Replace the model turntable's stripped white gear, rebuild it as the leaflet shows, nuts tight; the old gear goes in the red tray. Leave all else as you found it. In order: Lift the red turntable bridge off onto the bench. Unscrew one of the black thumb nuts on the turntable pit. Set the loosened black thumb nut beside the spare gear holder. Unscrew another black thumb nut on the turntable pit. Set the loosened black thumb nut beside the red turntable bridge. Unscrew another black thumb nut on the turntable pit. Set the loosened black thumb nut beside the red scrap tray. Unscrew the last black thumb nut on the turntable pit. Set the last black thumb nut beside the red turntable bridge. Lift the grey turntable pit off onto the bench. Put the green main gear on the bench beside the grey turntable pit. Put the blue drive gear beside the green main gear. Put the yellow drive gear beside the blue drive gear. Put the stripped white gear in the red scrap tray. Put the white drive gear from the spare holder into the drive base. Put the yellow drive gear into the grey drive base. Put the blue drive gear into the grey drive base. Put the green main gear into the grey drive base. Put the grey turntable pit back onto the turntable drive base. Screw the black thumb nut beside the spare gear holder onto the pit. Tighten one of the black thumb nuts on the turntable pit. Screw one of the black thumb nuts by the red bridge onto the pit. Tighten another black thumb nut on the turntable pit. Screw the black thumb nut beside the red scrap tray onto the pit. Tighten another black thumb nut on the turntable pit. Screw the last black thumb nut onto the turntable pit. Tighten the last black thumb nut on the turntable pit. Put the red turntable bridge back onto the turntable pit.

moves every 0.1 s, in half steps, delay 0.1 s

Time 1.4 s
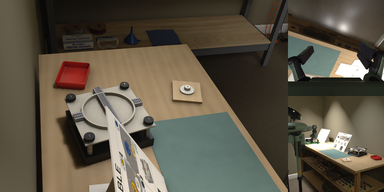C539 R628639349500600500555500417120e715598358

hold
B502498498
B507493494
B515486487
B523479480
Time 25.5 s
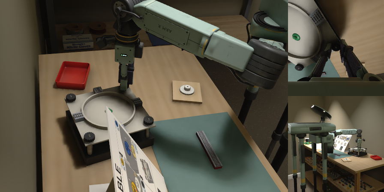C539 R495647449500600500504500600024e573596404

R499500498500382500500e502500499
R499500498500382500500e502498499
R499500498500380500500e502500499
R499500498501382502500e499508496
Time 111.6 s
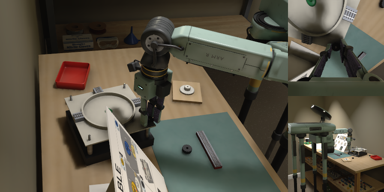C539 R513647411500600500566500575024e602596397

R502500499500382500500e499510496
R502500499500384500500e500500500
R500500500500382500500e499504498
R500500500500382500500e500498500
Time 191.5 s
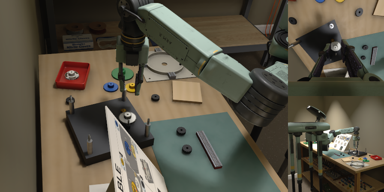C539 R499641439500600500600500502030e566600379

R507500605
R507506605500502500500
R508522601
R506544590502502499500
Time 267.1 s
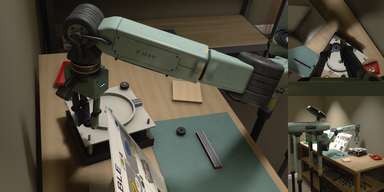C539 R475636393500600500414500552024e563594385

R500530500
R500522500
R500518500
R500518500
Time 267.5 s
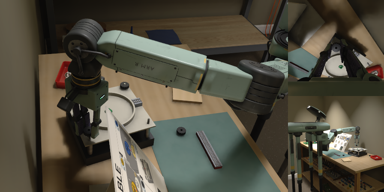C539 R475643393500600500414500552024e563597383

R500518500
R500518500500508500500
R500512500500544500500
R500506500500586500500
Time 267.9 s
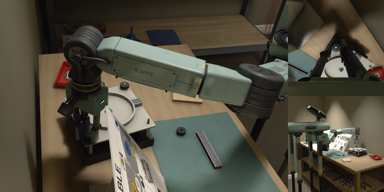C539 R475647393500600500415500553024e564599382

R500502500500610500500
R500502500500612500500
R500502500500614500500
R501502502500614500500
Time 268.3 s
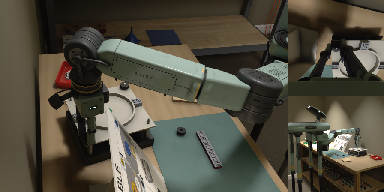C539 R475648393500600500467500595024e563601381

R501502502500614500500
R501502502500612500500
R501502502500616500500
R503502501500616500500
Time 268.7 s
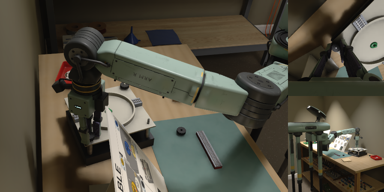C539 R475648394500600500545500589024e563604381

R503502501500614500500
R503502501500614500500
R503502501500614500500
R502500499500612500500
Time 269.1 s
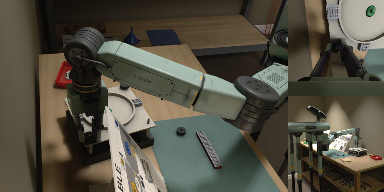C539 R475648394500600500596500528024e562606380

R502500499500612500500
R502500499500614500500
R502500499500614500500
R502500499500608500500e504488501
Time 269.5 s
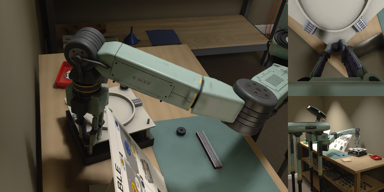C539 R475648394500600500587500451024e562608380

R502500499500570500500
R502500499500528500500
hold
hold
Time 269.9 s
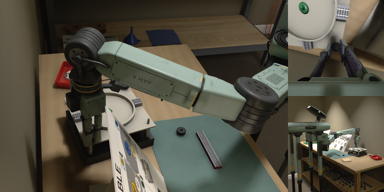C539 R475648394500600500552500415024e562607380

R502500499500490500510
R502500499500474500509
R502500499500440500500
R500500500500410500500
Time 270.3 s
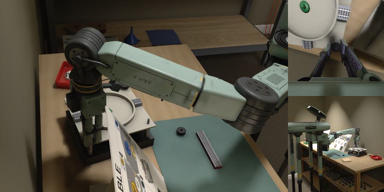C539 R475648394500600500558500419027e562606380

R498500501500396500500
R498500501500392500500
R498500501500392500500
R500500500500392500500
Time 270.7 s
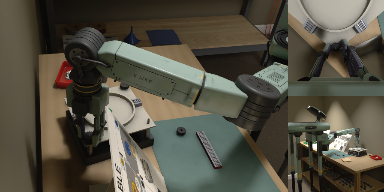C539 R475648394500600500596500474033e563605380

R500500500500392500500
R499500498500392500500
R498498501500394500500
R500500500500392500500
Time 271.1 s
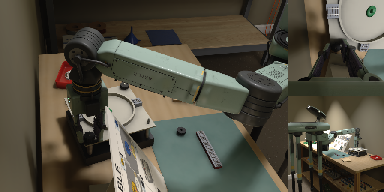C539 R475648394500600500588500548033e563602381

R500500500500390500500
R499500498500392500500
R499500498500394500500
R500500500500392500500
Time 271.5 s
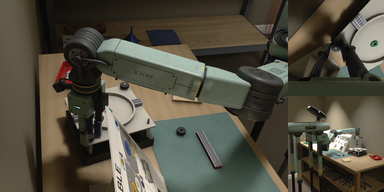C539 R475648394500600500530500595033e563599382

R500500500500392500500
R500498500500392500500
R502500499500394500500
R500500500500398500467e502496499
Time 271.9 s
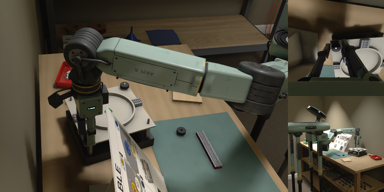C539 R475648394500600500456500590033e564596383

R499500498500424500500
R499500498500460500500
R500500500500526500500
R500500500500580500500
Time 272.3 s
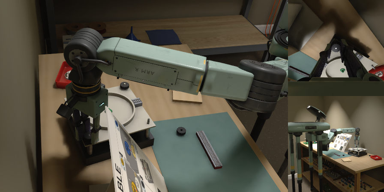C539 R475648393500600500417500555025e564596383

R501500502500608500500
R501500502500616500500
R501500502500616500500
R501500502500612500500
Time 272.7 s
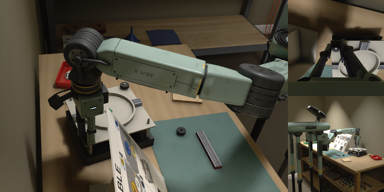C539 R475648394500600500468500595024e564598382

R503500501500614500500
R503500501500612500500
R502500499500616500500
R502500499500614500500
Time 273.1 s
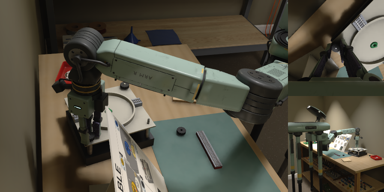C539 R475648394500600500546500589024e563602381

R502500499500616500500
R502500499500614500500
R502498499500612500500
R502498499500614500500
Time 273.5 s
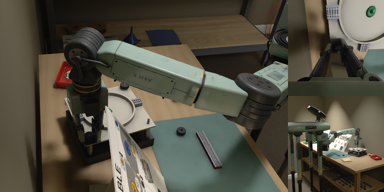C539 R475648394500600500596500529024e563604380

R502498499500614500500
R502498499500616500500
R501498497500614500500
R501498497500608500500
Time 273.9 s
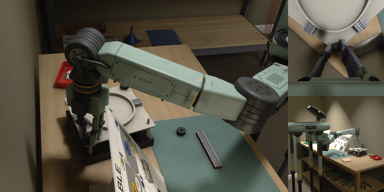C539 R475648394500600500588500452024e562607380

R501498497500568500500
R500498500500528500500
hold
hold
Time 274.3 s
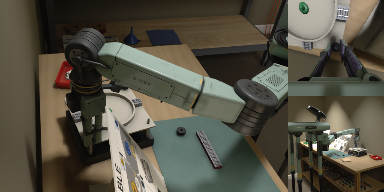C539 R475648394500600500552500415024e562608380

R500498500500490500510
R500498500500474500509
R500500500500442500500
R500500500499412498500
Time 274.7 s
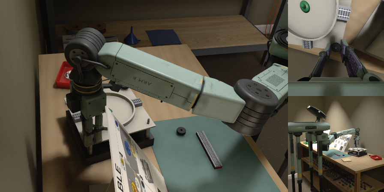C539 R475648394500600501558501419030e562608380

R500500500499396498500
R500500500500392500500
R498502501500392500500
R498500501500392500500
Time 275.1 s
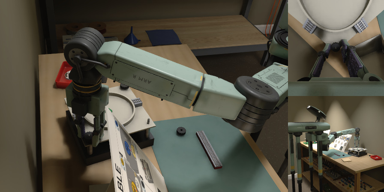C539 R475648394500600500596500473033e562606380

R498500501500390500500
R500498500500392500500
R500500500500392500500
R499500498500392500500
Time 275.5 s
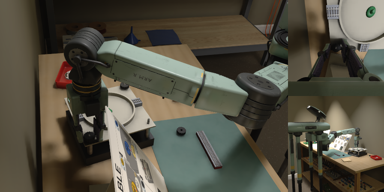C539 R475648394500600500588500548033e563603381

R499500498500392500500
R499498498500392500500
R500500500500392500500
R500500500500394500500
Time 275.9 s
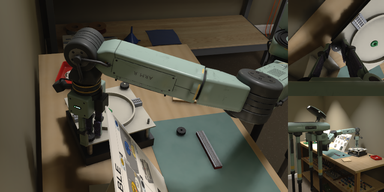C539 R475648393500600500530500595033e563601381

R502500499500394500500
R500500500500392500500
R500500500500390500500
R499500498500398500467
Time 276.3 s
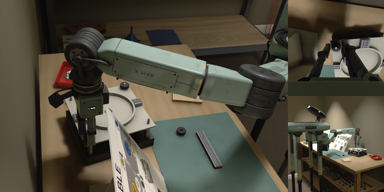C539 R475648394500600500456500590033e564598382

R502500499500424500500
R500500500500462500500
R500500500500524500500
R500500500500580500500
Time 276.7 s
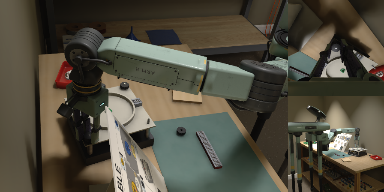C539 R475648393500600500417500555025e564596383

R500500500500610500500
R500500500500616500500
R500500500500614500500
R500500500500612500500
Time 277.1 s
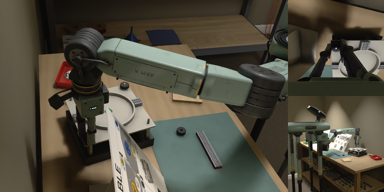C539 R475648394500600500468500595024e564599382

R501498502500614500500
R501498502500614500500
R501498502500614500500
R503498501500614500500
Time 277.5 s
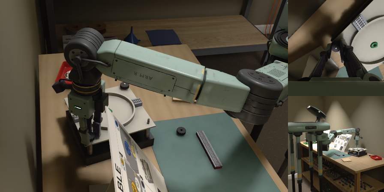C539 R475648394500600500546500589024e563602381

R502498499500612500500
R502498499500612500500
R502498499500614500500
R502498499500616500500
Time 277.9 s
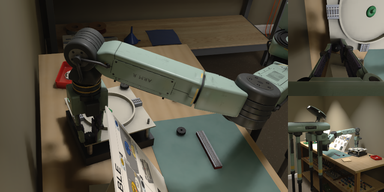C539 R475648394500600500596500530024e563604380

R502498499500616500500
R502498499500614500500
R502498499500612500500
R502498499500606500500
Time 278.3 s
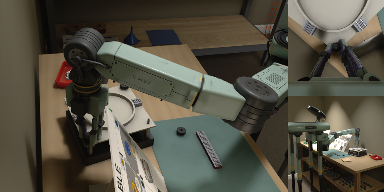C539 R475648394500600500587500451024e562607380

R502498499500572500500
hold
hold
hold
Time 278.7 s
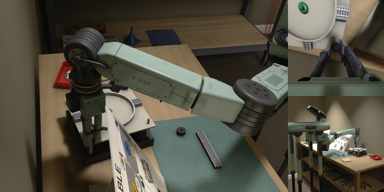C539 R475648394500600500552500415024e562608380

R502498499500490500510
R502498499500474500509
R500498500500442500500
R498500501500412500500
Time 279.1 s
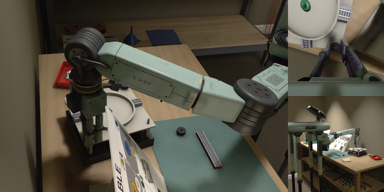C539 R475648394500600500562500422031e562608380

R498500501500396500500
R500500500500392500500
R500500500500392500500
R500500500500390500500
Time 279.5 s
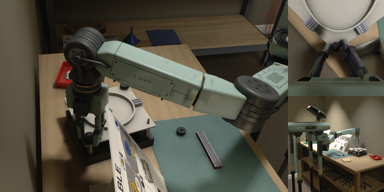C539 R475648394500600500599500483033e562606380

R498500501500394500500
R500500500500394500500
R500500500500392500500
R499500498500394500500
